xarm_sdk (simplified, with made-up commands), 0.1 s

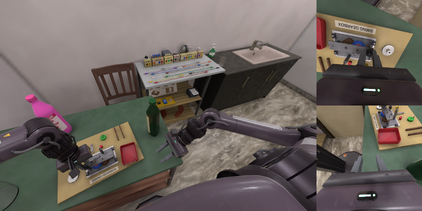R 320 -131 91, 1 77 -64, 100 -1 0, 40. L 424 203 73, 0 0 -100, -19 98 0, 18. Base. Camera 128 -32 669, 62 -27 -73, -40 -92 0
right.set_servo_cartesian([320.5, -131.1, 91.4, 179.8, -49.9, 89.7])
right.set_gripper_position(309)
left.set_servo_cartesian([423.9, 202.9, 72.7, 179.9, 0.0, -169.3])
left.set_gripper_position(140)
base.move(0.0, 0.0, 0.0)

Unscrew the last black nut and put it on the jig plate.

right.set_servo_cartesian([320.5, -130.9, 91.5, 179.8, -49.9, 89.7])
left.set_servo_cartesian([423.8, 202.9, 73.1, 180.1, 0.1, -139.8])
left.set_gripper_position(73)
